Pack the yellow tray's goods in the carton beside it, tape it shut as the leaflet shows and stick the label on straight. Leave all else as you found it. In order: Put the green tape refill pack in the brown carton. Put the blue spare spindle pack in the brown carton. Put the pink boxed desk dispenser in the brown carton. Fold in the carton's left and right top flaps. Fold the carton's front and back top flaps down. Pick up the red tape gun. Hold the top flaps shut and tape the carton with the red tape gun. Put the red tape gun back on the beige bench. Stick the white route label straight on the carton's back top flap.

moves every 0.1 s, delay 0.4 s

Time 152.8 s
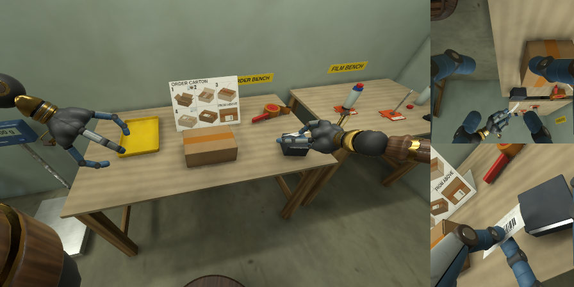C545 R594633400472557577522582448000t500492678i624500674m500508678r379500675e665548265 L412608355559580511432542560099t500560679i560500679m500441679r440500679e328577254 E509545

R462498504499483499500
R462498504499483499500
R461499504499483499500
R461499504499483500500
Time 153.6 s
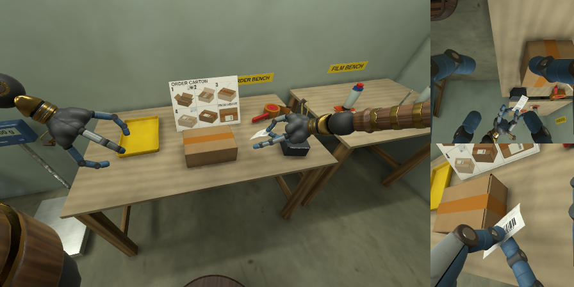C545 R556632404437560550549580466000t500492678i624500674m500508678r379500675e641526296 L412608354559580511432542560099t500560679i560500679m500441679r440500679e329577254 E509545

R462498505499483499500e478516528 L525508526498500512500t500495500i496500500m500504500r505500500
R461499505499483499500e478520528 L532511534497499515500t500495499i493500499m500507499r507500499
R461498505500483499500e478524528 L534511537497499516500t500485496i478500494m500521494r522500494
R461498505500483500500e476527528 L534511537498499516500t500497501i498500501m500502501r502500501
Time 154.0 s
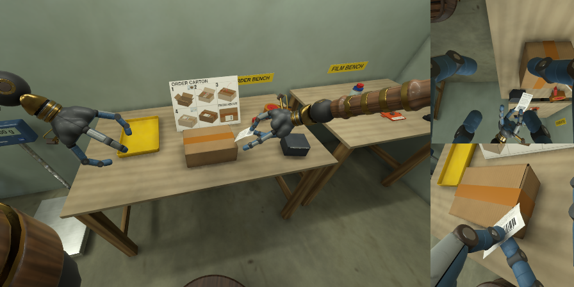C545 R538632405427562530558579479000t500492678i624500674m500508678r379500675e630527309 L415610358555583511430539559091t500556678i555500678m500445678r445500678e329573260 E509545

R460498504499484500500e469524529 L534512537498499516500t500499502i499500502m500501502r501500502
R460498504499484499500e461518529 L534512537498499516500t500498502i500500503m500500503r499500503
R460498504500484499500 L534512536498499515500t500490500i492500501m500508501
R463500503500485499500 L535512534498499515500t500493500i494500500m500506500r507500500
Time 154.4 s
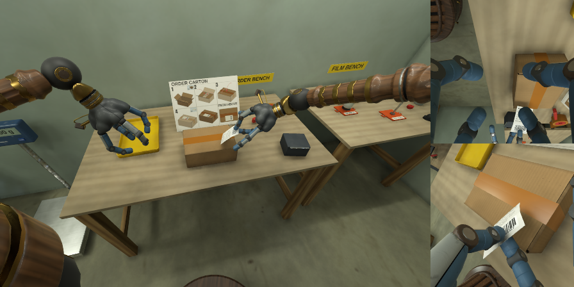C545 R519631407423563509563578495000t500492678i624500674m500508678r379500675e620537320 L428616374535594506422525557068t500546677i542500676m500458675r458500676e336556290 E509545

R475503502500489499500 L535512530499500513500t500495500i495500500m500505500e551487557
R487508501500494500500 L535512524500500510500t500495500i495500500m500505500r505500500e547493547
R497511500 L532511517500499507500t500495500i495500500r505500500e539499536
R501514498 L530510512500500504500t500498500i498500500m500502500r503500500
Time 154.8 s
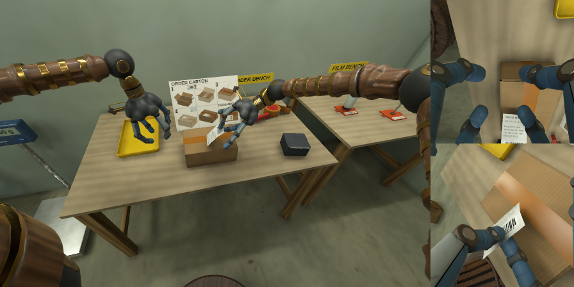C545 R502631408424564489564577509000t500492678i624500674m500508678r379500675e603544332 L442622390512599501417509555062t500541679i541500679m500459679r457500679e356546320 E509545

R504515499500500500500 L528510509501500502500t500491497i487500495m500513495r513500495
R504515500m501495497 L528511506t500499500i499500500m500502500r502500500
R505515500 L529512505t500495499i493500498m500506498r506500498e525508519
R506514500 L529510505t500503501i505500502m500495502r496500502
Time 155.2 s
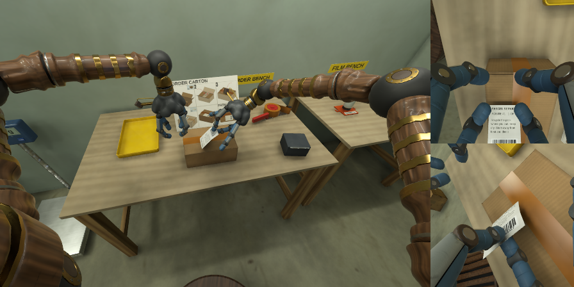C545 R498636408425564485563577513000t500492678i624500674m500508678r379500675e598548334 L454627399501600500417501555053t500536679i536500679m500463679r463500679e369543334 E509545

R506511499 L524507503
R505507499 L517506501t500503501
R503503499 L509502500r498500501
L502500499500500500500
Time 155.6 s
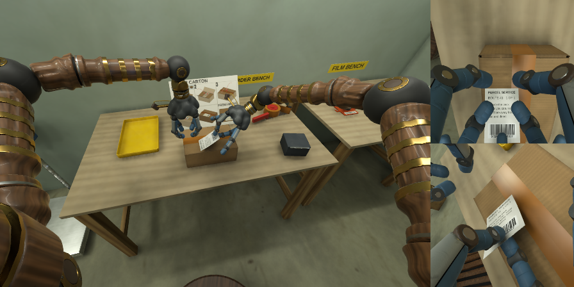C545 R500644409425564484563577513000t500492678i624500674m500508678r379500675e598555335 L468633403500600500417500555043t500531678i530500677m500469677r469500677e383547344 E509545

hold
hold
L505502499
R501499498500501500500 L509507500
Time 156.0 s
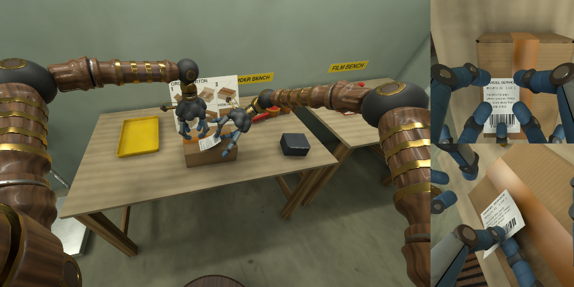C545 R501646409425564484563577513000t500492678i624500674m500508678r379500675e599556335 L473635403500600500417500555050t500534679i535500678m500465678r465500679e386548347 E509545

R501502498e496503502 L512512501
R501506499e494507503 L515515502
R500507499e494509503 L516516502
R501506499t500505497i504500498m500496498 L516516501
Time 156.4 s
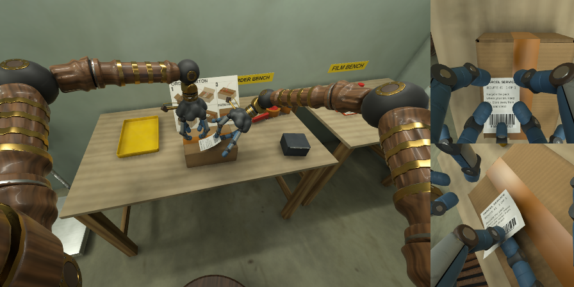C545 R501646409425564485563577513000t500492678i624500674m500508678r379500675e599556335 L474636403500600500417500555050t500534679i535500678m500465678r465500679e387549347 E509545

Rt500502499i501500499m500499499 L513515501e514511508
Rt500499500i501500500m500501500 L510514501e513509507
Rt500498500i499500501m500501500 L506512500
R500499498t500498500i496500503m500502500 L504512499
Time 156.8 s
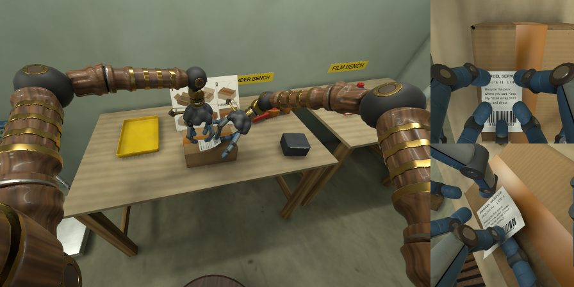C545 R501649409425564485563577512000t500492678i624500674m500508678r379500675e598557336 L480643405500600500417500555050t500534679i535500678m500465678r465500679e392553350 E509545

Rt500497500m500503500 L504512499
Rt500494500i506500496m500507500r493500496 L504511499
Rt500492500i509500494m499510500r486500491 L502508500
Ri516500489m499509499r481500487 L501507500
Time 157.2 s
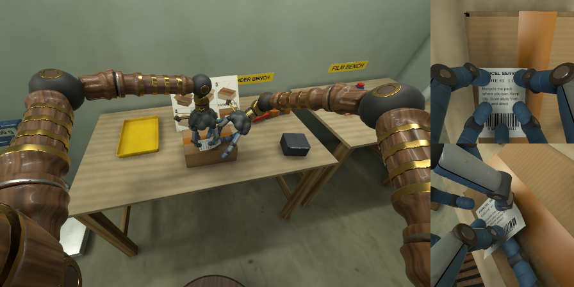C545 R501649409425564485563577512000t500490678i625500674m501509678r379500675e598557336 L484650405500600500417500555050t500534679i535500678m500465678r465500679e396558353 E509545

Rt500496501i519500486m499505499r483500488 L501506499m499500501
R503499500i517500487r488500491
R505500500 Lr498499501
R507499501m498502500r497500497 Li500500501m499499502
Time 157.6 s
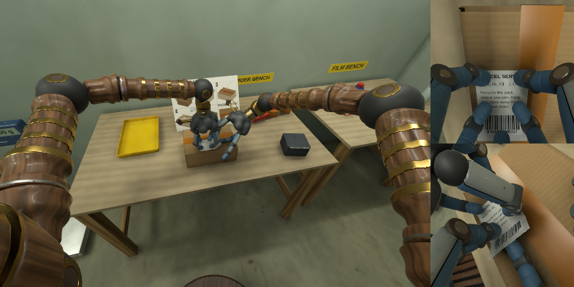C545 R501649409425564485563577512018t500483678i627500672m501520679r367500668e598557336 L485654406500600500417500555049t500534679i535500678m501466678r466500678e397560354 E509545

R509499501i505500496m498501500
R510499501r497500497 Lr498499502
R511499501
R511499501m498500499 Lt500501501i501500501m499498502r498499502
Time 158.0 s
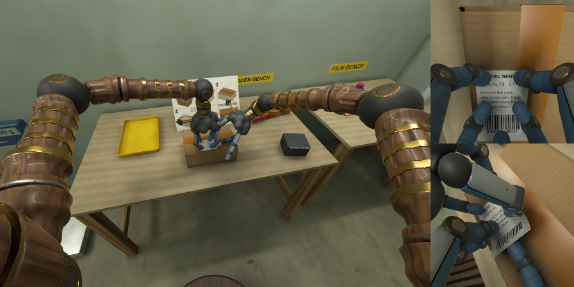C545 R501649409425564485563577512021t500481679i642500661m501521679r356500660e598558336 L485654406500600500417500555049t500535679i535500678m501466678r466501678e397560354 E509545

R510499501m498499499
Rm498499499r496500496 Lt500501500r497499501
Rm498499499 Lt500501500
Rm498499499 Li502500501r497500501
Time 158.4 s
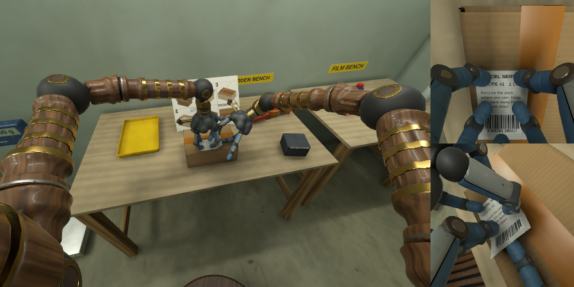C545 R503649410425564485563577512021t500481679i646500658m500521679r357500660e599558336 L486653406501600500417501555049t500534679i534500679m500466679r466500679e397561354 E509545

Rr497500497
R499499499m501500501 Lm499497501
R498499499 Li503500501r497499501
R497499499r497500497 Lm499496501r496499501
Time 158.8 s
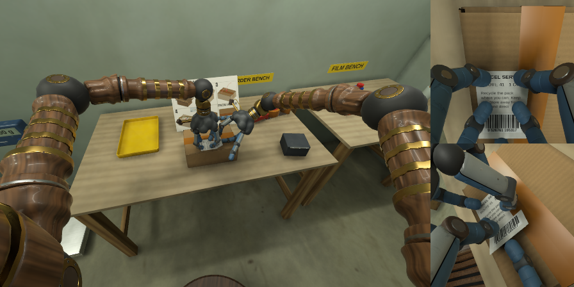C545 R505649410425564485563577512019t500481679i646500658m499520678r357500660e599558336 L485653406501600500417501555049t500535679i534500679m500466679r466500679e397561354 E509545

Rm501499500
Lr496500501
Rr497500497
Lt500502501i504501502m499496502
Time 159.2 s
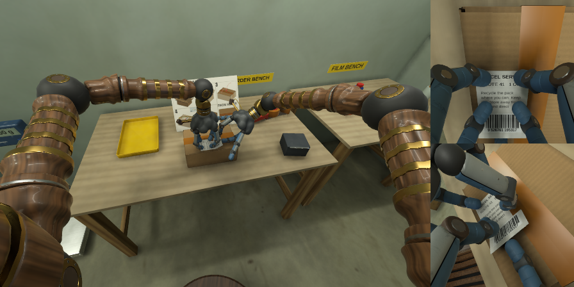C545 R505649410425564485563577512020t500481679i646500658m499520679r358500661e599558336 L485653406500600500417500555049t500534679i534500678m500466679r466500679e397560354 E509545

R502499500r497500497
R510497502r497500497
R519494502t500497500m500503500r497500497 L499504499
R525489500r494500494 L501498499i505501502m500496502
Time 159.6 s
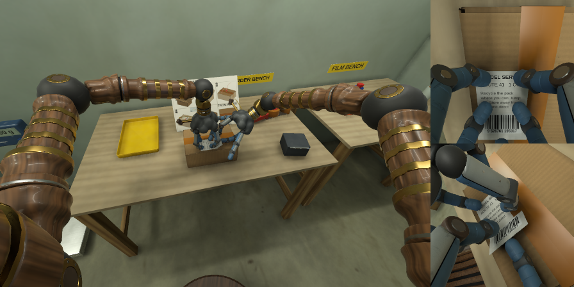C545 R504649410425564485563577512019t500481679i646500658m500519679r359500662e599558336 L485653406500600500417500555049t500534679i534500678m500466678r465499679e397560354 E509545

R527483498 L505492500r497501502e508496503
R530475494t500494500m500507500 L516491501r500501500e517495506
R532469490t500498500m500503500e518481488 L524495503t500499499i498500499m500502499r502500499
R533468489t500493500m500507500e517479487 L521502502r503500499
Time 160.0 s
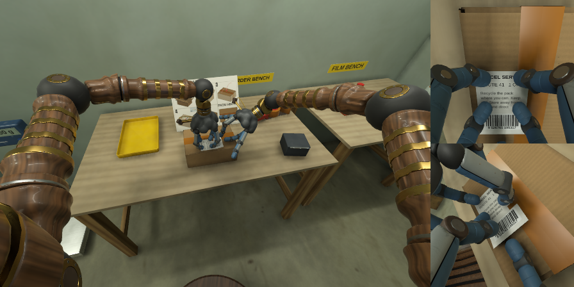C545 R510647411425564485563577512021t500479679i646500658m500520679r361500664e601557335 L485653406500600500417500555050t500535679i534500679m500465679r464499679e397560354 E509545

R532468490t500498500m500502500e516482487 L514506501t500499500i497500499m500503499
R532469490t500493500m500507500e517487486 L506507500
R531469490t500498500m500502500e521495485 L501506500
R531469491t500493500m500507500 L498504499
